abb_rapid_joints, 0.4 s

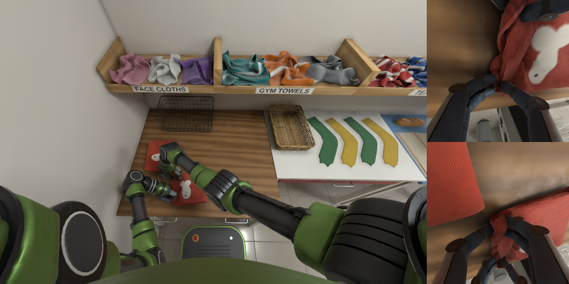R joints -47 37 38 27 -63 133, 429 216 795, -20 -24 -95, -1 -97 25, 11, tips 0 -14 146, 12 14 147, -12 15 146. L joints 26 -13 99 48 -113 73, 317 226 795, -10 -25 -96, -1 -97 25, 7, tips 0 13 146, 12 -11 147, -12 -11 147. Torso joints 687. Base. Head 0 57. Camera 102 2 1680, 54 0 -84, 0 -100 0
T_ROB_R: MoveAbsJ [-47.1,37.0,37.7,27.0,-63.4,133.4], vmax, fine, tool0;
T_ROB_R: g_MoveTo 11.2;
T_ROB_R: Set_thumb [0.0,-13.7,145.5];
T_ROB_R: Set_index [11.5,14.5,147.0];
T_ROB_R: Set_middle [-11.5,14.8,146.4];
T_ROB_L: MoveAbsJ [26.2,-13.2,99.1,48.5,-113.2,73.2], vmax, fine, tool0;
T_ROB_L: g_MoveTo 7.4;
T_ROB_L: Set_thumb [0.0,13.1,145.9];
T_ROB_L: Set_index [11.5,-11.5,146.6];
T_ROB_L: Set_middle [-11.5,-11.1,146.9];
Set_torso [687.3];
Set_base [0.0,0.0,0.0];
Set_head [0.0,57.2];

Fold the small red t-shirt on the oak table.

T_ROB_R: MoveAbsJ [-47.1,37.0,37.5,27.1,-63.3,133.3], vmax, fine, tool0;
T_ROB_R: g_MoveTo 0.0;
T_ROB_R: Set_thumb [0.0,-6.6,145.8];
T_ROB_R: Set_index [11.5,5.7,146.4];
T_ROB_R: Set_middle [-11.5,9.1,146.5];
T_ROB_L: g_MoveTo 0.0;
T_ROB_L: Set_thumb [0.0,3.6,145.3];
T_ROB_L: Set_index [11.5,-3.6,146.8];
T_ROB_L: Set_middle [-11.5,-2.7,146.4];
